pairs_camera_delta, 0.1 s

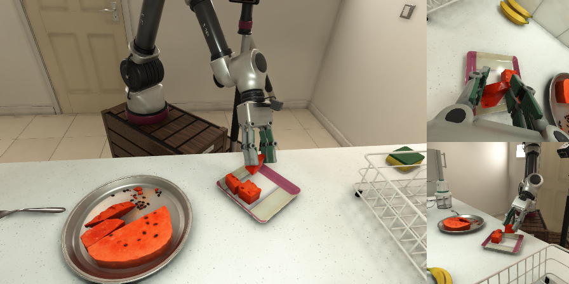R 124 41 652, 11 99 -6, -90 7 -42, 43. Camera 1412, 5 -80 -60

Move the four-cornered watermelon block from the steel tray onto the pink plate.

position x=-1 y=+20 z=+9 rotation rx=+0.8 ry=-0.7 rz=+0.3 grip=-6
